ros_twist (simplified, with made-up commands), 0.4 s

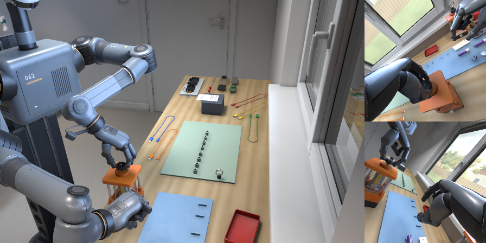R 694 -183 178, 4 49 -87, 8 86 50, 18, tips 17 23 123, 26 70 125, 6 44 75, -13 40 67. L 515 -64 200, 2 0 -100, -87 -50 -2, 24, tips 17 -27 124, 25 -68 124, 6 -67 125, -14 -43 56. Base. Camera 1133 -595 797, -50 71 -49, 83 56 -3

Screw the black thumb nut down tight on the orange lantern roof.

right_twist: {linear: {x: 0.000, y: 0.000, z: 0.000}, angular: {x: 0.00, y: 0.00, z: 0.00}}
right_gripper: {position: 0.018}
right_thumb: {thumb_x: 0.000, thumb_y: 0.000, thumb_z: 0.000}
right_index: {index_x: 0.000, index_y: 0.000, index_z: 0.000}
right_middle: {middle_x: 0.000, middle_y: 0.000, middle_z: 0.000}
right_ring: {ring_x: 0.000, ring_y: 0.000, ring_z: 0.000}
left_twist: {linear: {x: 0.000, y: 0.000, z: -0.007}, angular: {x: 0.00, y: 0.00, z: 0.00}}
left_gripper: {position: 0.009}
left_thumb: {thumb_x: 0.000, thumb_y: 0.000, thumb_z: 0.000}
left_index: {index_x: 0.000, index_y: 0.000, index_z: 0.000}
left_middle: {middle_x: 0.000, middle_y: 0.000, middle_z: 0.000}
left_ring: {ring_x: 0.000, ring_y: 0.000, ring_z: 0.000}
cmd_vel: {linear: {x: 0.000, y: 0.000}, angular: {z: 0.000}}
